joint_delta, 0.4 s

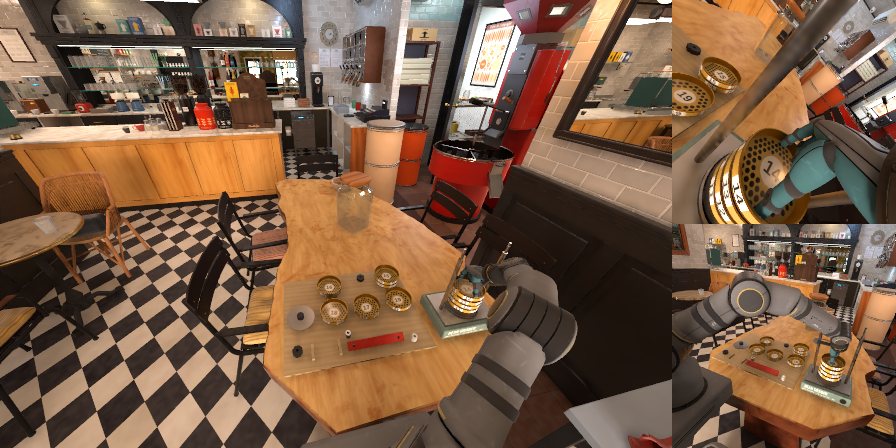R joints 61 49 10 71 34 38 -70, 467 -415 162, 4 -1 -100, 99 -15 4, 52, tips 7 -7 104, 17 79 107, 5 37 62. Torso joints 557. Base. Camera 26 140 788, 81 -16 -56, -20 -98 0

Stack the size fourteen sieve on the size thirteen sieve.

R501502500499500499499511t506504501i496500499m500500500 B500500500
